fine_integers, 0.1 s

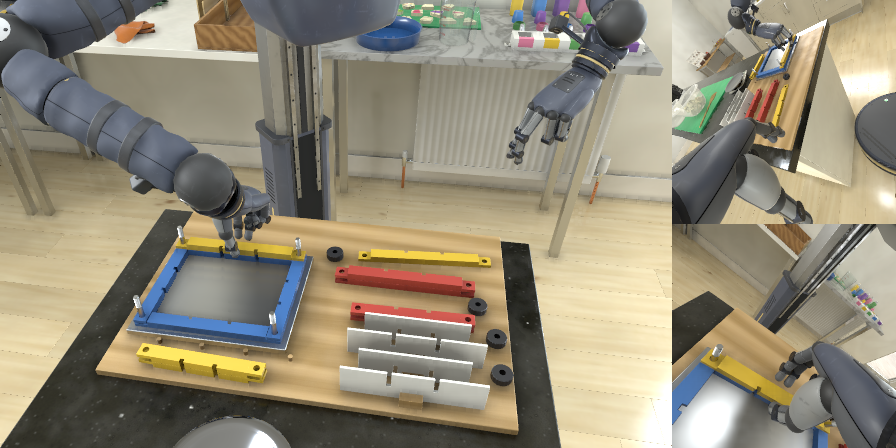R 268 -329 57, -3 1 -100, -70 71 3, 27, tips 15 26 125, 23 68 126, 6 67 125, -10 40 65, -22 38 59. L 440 180 146, 0 0 -100, 5 100 0, 96, tips 15 12 123, 24 -105 124, 6 -106 125, -10 -40 67, -21 -39 60. Base. Camera 930 -574 635, -65 43 -62, 56 83 -2
26768,-32873,5730,11796,-28901,-332,2709,1470,2553,12457,2341,6778,12551,598,6745,12521,-1005,4016,6509,-2171,3835,5865,43978,18007,14646,-837,-31384,-32,9600,1515,1230,12299,2402,-10548,12431,596,-10619,12530,-1037,-4003,6656,-2118,-3857,6012,0,0,0

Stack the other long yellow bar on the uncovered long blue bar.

27274,-32156,8157,11807,-28905,-332,2708,1486,2541,12461,2335,6771,12553,600,6719,12521,-1011,4028,6507,-2069,3934,5950,43967,18039,14645,-836,-31384,-30,9600,1507,1197,12309,2365,-10557,12427,550,-10620,12530,-1038,-4002,6678,-2081,-3856,5990,0,0,2
